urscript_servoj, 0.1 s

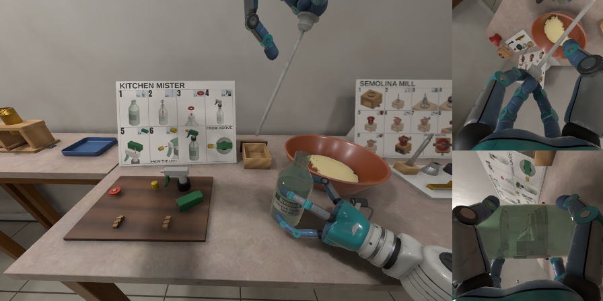R joints 7 2 -18 81 -85 50 -49, 432 11 69, 35 94 -3, -67 23 -70, 92, tips 0 -54 123, 54 0 123, 0 52 123, -52 0 123. L joints 82 60 -57 126 -99 56 -150, 427 54 387, 38 -63 -68, -34 59 -73, 42, tips 0 63 123, 10 0 124, 0 7 110, -10 0 124. Torso joints 493. Base. Head 26 31. Camera 157 39 330, 77 37 -52, 44 -90 0
servoj([0.1284, 0.0339, -0.3122, 1.4053, -1.4783, 0.8720, -0.8477]) # right
rq_move(69) # right
set_thumb([0.000, -0.054, 0.123]) # right
set_index([0.054, 0.000, 0.123]) # right
set_middle([0.000, 0.052, 0.123]) # right
set_ring([-0.052, 0.000, 0.123]) # right
servoj([1.4360, 1.0457, -1.0014, 2.1913, -1.7332, 0.9830, -2.6250]) # left
rq_move(170) # left
set_thumb([0.000, 0.063, 0.123]) # left
set_index([0.010, 0.000, 0.124]) # left
set_middle([0.000, 0.007, 0.110]) # left
set_ring([-0.010, 0.000, 0.124]) # left
set_torso([0.493])
set_base([0.000, 0.000, 0.0000])
set_head([0.4525, 0.5412])

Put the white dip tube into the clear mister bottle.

servoj([0.1286, 0.0341, -0.3118, 1.4049, -1.4768, 0.8726, -0.8476]) # right
rq_move(99) # right
set_thumb([0.000, -0.015, 0.114]) # right
set_index([-0.002, 0.000, 0.104]) # right
set_middle([0.000, -0.003, 0.103]) # right
set_ring([0.003, 0.000, 0.103]) # right
servoj([1.3937, 0.9910, -0.9765, 2.2290, -1.9278, 0.8934, -2.4867]) # left
rq_move(168) # left
set_thumb([0.000, 0.062, 0.123]) # left
set_index([0.000, 0.000, 0.119]) # left
set_middle([0.000, 0.006, 0.111]) # left
set_ring([0.002, 0.000, 0.117]) # left
set_base([0.000, 0.000, -0.0002])
set_head([0.4499, 0.5412])
